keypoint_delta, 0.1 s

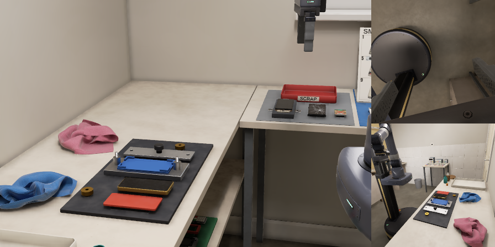R 298 221 1295, 0 100 0, 7 0 100, 110. Base. Camera 557, -1 32 95, 100 2 0

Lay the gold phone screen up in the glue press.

R497501503501500499501501499 B539476500
